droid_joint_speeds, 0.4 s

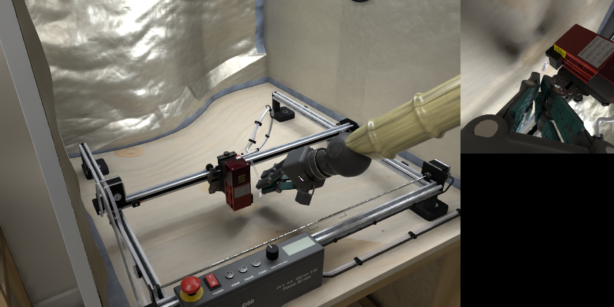R joints 129 17 24 92 8 8 28, 990 -98 70, 75 34 -57, 36 52 78, 5. Torso joints 514. Camera 267 352 649, 77 -38 -51, -47 -88 -5

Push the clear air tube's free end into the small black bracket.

[0.09, -0.29, -0.23, 0.04, 0.57, 0.15, 0.38, 1.00, 0.000]
